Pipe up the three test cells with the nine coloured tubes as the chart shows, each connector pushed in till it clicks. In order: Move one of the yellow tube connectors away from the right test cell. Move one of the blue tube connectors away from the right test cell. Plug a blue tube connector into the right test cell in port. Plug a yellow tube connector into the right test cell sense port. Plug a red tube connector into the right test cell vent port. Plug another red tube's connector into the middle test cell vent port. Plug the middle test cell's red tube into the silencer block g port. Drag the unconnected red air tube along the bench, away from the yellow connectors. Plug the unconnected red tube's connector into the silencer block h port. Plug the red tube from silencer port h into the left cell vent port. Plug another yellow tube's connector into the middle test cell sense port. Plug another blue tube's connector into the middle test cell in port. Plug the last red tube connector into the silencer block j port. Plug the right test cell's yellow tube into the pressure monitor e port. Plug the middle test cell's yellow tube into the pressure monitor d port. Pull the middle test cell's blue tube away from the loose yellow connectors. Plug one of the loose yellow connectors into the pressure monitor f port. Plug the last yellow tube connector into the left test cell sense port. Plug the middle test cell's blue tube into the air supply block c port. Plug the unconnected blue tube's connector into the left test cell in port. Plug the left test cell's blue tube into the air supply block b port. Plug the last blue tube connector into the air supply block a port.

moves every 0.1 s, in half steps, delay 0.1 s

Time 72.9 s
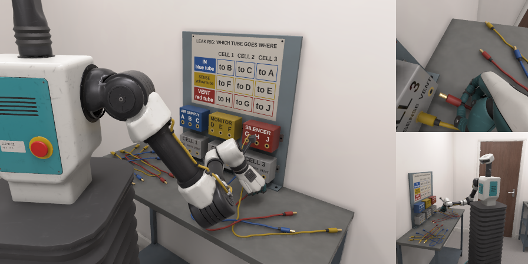C521 R560651498510580559571535439000t517535607i519555608m506545563r490543557l478542551e513606409

R501498506496500503500
hold
R498496500
hold
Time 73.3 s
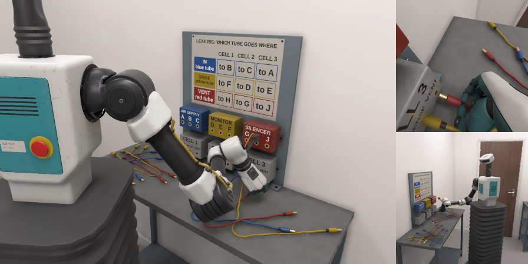C521 R560652499509582557570535438000t517535607i519555608m506545563r490543557l478542551e513606411

hold
R500498502
R503500504
R505500505
R505498507
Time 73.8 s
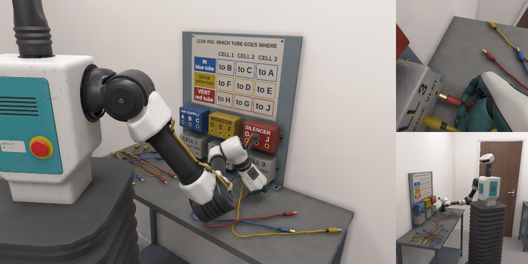C521 R561652499509582557570535438000t517535607i519555608m506545563r490543557l478542551e513606412

R505496507
R503496508
R501492506497504505500
R499486504491504511500
